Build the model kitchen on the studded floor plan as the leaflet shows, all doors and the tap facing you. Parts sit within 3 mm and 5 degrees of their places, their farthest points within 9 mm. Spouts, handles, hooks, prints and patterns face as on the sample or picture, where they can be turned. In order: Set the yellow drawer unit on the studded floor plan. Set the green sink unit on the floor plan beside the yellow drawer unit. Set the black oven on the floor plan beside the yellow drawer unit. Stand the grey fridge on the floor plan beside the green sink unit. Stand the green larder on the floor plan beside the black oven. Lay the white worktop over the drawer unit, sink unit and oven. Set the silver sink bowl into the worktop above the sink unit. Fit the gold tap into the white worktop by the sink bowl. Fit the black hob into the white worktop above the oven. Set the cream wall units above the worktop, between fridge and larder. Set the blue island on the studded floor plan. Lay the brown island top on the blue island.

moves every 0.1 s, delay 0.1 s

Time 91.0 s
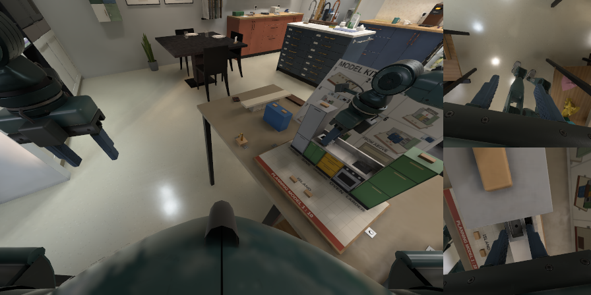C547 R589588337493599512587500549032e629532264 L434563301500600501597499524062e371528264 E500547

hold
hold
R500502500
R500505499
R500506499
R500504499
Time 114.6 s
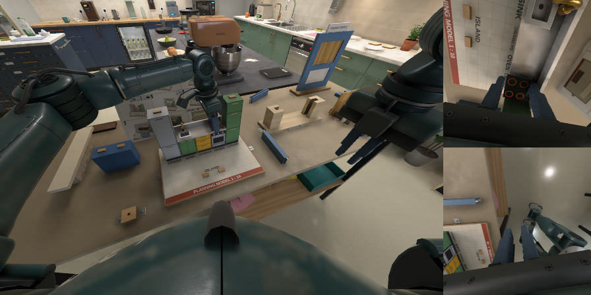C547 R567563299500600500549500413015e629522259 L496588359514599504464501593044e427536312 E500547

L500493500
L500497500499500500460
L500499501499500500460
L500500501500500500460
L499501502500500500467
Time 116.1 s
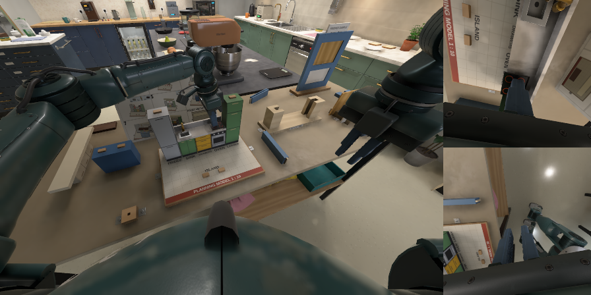C547 R567563299500600500549500413015e629522259 L496587361514599503464502593000e429536313 E500547

L499504506
L499504507
L499504506
L498504507
L498505506
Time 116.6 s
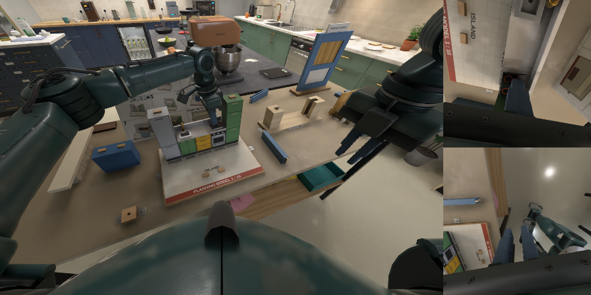C547 R567563299500600500549500413015e629522260 L495588363514599503464502593000e430537313 E500547

L499507505501500500500
L499508503
hold
hold
L499500502500500500500
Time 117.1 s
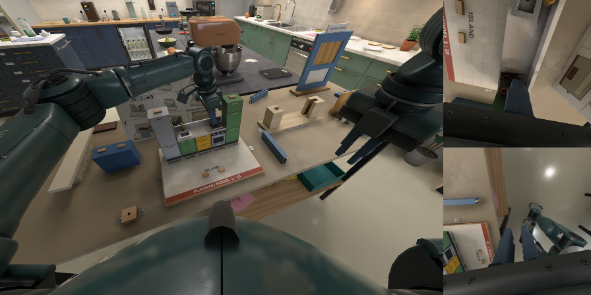C547 R567563299500600500549500413015e629522260 L495588364515599503464502593000e430537313 E500547

L500494500e498493499
L501492496501499500500
L501495492
L501502495501499500500
L501506499
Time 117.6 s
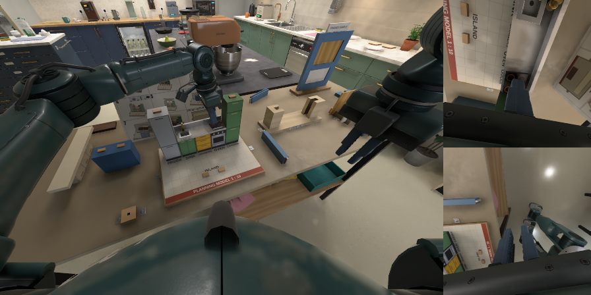C547 R567562299500600500549500413015e629522259 L496586362514599504463502593000e428535313 E500547

L500506501
L499503502
L498503503
L499503504
L499501504
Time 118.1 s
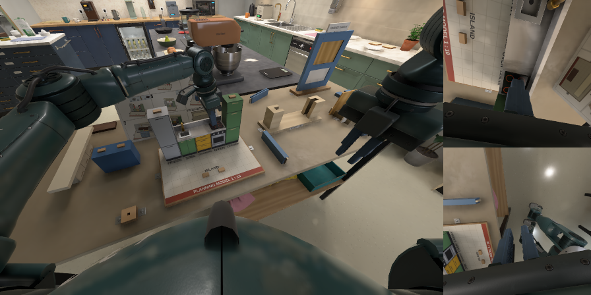C547 R567563299500600500549500413015e629522259 L495588363514599504463502593000e429536312 E500547

L499501503
L499502501
L500504501
hold
hold
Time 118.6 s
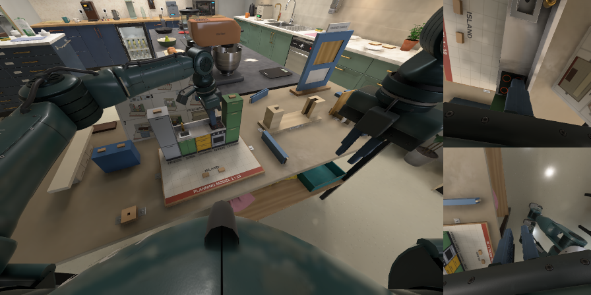C547 R567563299500600500549500413015e629522259 L495588364514599504463501593000e429536313 E500547

hold
L500504500
L500505499
L501505498
L501505498
L501505498
hold
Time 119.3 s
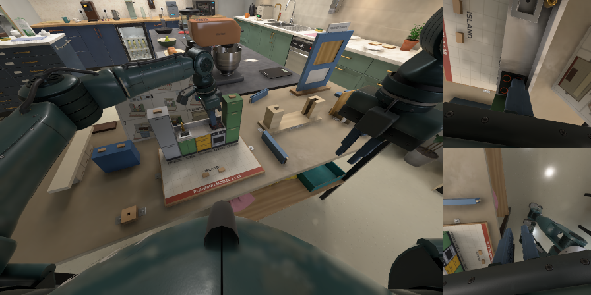C547 R567563299500600500549500413015e629522259 L495588364514599505463501593000e429536313 E500547

hold
L500495499
L499485500500500500500
L493469500500497500500
L483461497500494500500
L467461493500489501500e473478491
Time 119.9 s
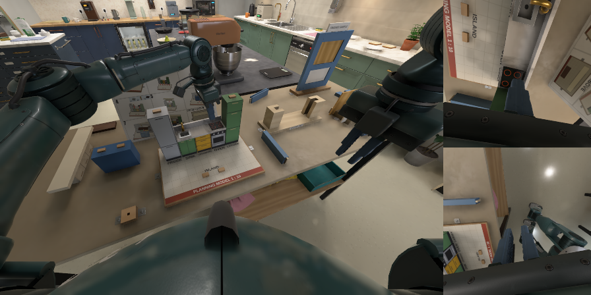C547 R567563299500600500549500413015e629522259 L492577363514599505459501591000e426531312 E500547

L454466491499484501540e464480487
L446470489499482501540e460483484
L445472489499481501540
L445475489498481502540
L444479489498481502540
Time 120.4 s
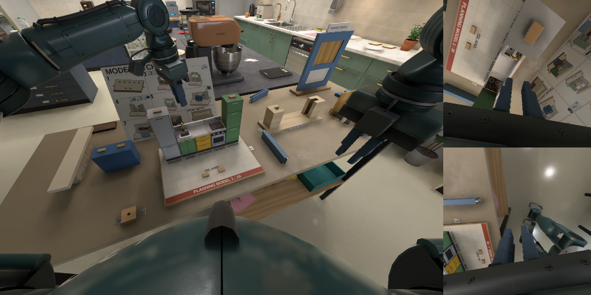C547 R567563299500600500549500413015e629522259 L464561358509599508432501573026e406524303 E500547

L442487488498480502540
L440495487498479501540e465500474
L440501487498480501534e467501472
L440505487498480502500e469504471
L440509487497479502500e472506471
